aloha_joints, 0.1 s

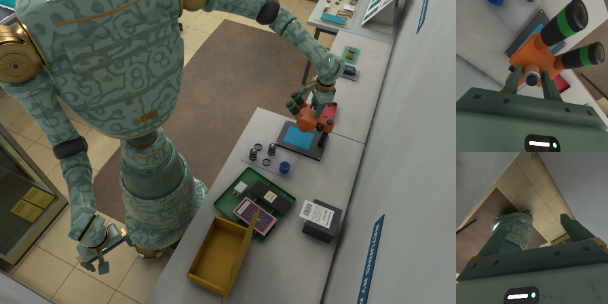R joints 6 -2 13 99 133 126 122, 365 -303 132, 0 0 -100, 0 -100 0, 110. L joints 13 64 -20 77 93 -91 -97, 369 558 196, 0 0 -100, -86 51 0, 41. Torso joints 440. Base. Camera 813 -228 1093, -45 37 -81, 62 79 1
[0.229, 1.115, -0.354, 1.350, 1.626, -1.587, -1.685, 0.37, 0.106, -0.031, 0.223, 1.723, 2.319, 2.207, 2.131, 1.00, 0.440, 0.000, 0.000, 0.000]

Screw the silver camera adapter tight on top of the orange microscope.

[0.238, 1.121, -0.370, 1.349, 1.629, -1.580, -1.192, 0.37, 0.106, -0.031, 0.223, 1.723, 2.319, 2.207, 2.131, 1.00, 0.440, 0.000, 0.000, 0.000]
